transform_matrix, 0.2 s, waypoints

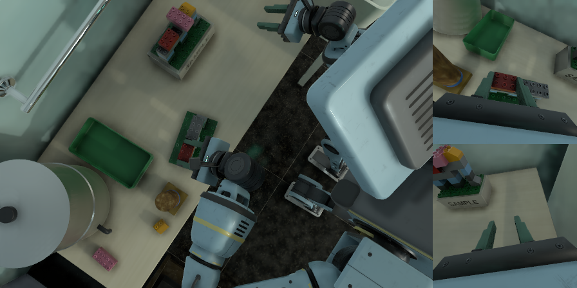R 549 -186 81, 80 15 -58, 18 -98 0, 41. L 517 248 96, 72 18 -67, 25 -97 1, 46. Base. Camera 409 249 1014, 6 -7 -100, -83 -56 -1
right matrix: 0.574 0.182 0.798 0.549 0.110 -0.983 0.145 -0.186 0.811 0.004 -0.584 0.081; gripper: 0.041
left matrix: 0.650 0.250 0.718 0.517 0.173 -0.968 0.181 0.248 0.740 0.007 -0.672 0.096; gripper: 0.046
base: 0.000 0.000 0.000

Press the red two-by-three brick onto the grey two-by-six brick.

right matrix: 0.574 0.182 0.798 0.549 0.110 -0.983 0.145 -0.187 0.811 0.004 -0.585 0.081
left matrix: 0.651 0.253 0.716 0.517 0.172 -0.968 0.185 0.248 0.739 0.003 -0.673 0.091; gripper: 0.037
